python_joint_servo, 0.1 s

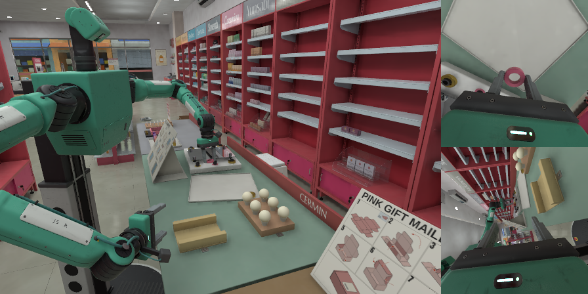R joints 54 86 -98 105 3 56 -46, 412 -350 183, 22 96 -16, 0 -16 -99, 74. L joints 83 67 -109 119 74 -63 4, 468 319 122, 6 -8 -99, -79 -61 0, 45. Torso joints 754. Base. Camera 646 -1005 618, -8 95 -30, 100 8 -2
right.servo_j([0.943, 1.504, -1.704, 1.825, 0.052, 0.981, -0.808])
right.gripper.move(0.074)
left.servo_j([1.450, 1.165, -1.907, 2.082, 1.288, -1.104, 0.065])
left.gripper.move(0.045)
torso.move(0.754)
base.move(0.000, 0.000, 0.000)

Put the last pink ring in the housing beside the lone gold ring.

left.servo_j([1.434, 1.276, -1.893, 2.038, 1.328, -1.045, -0.100])
left.gripper.move(0.035)
